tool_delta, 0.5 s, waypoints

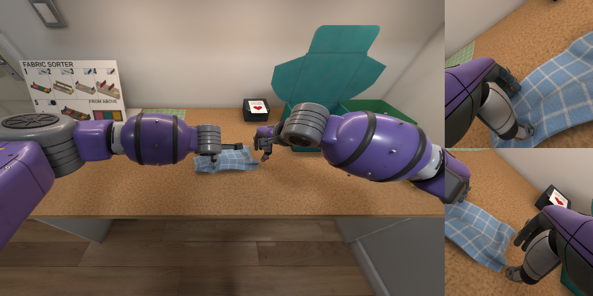R 131 374 341, -1 100 1, -17 -2 99, 36, tips 15 22 124, 21 73 125, 4 72 125, -13 73 122. L -38 447 370, 0 100 -2, 17 -2 -99, 59, tips 15 -13 124, 21 -89 125, 4 -85 125, -13 -82 122. Base. Head 0 46. Camera 462, 0 72 70, 100 0 0

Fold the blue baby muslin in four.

R500501500500500500499t500500500i500500500m500500500r500500500 L500507502501500500513t500509500i499500500m500490501r500492500 B500500500 E500501
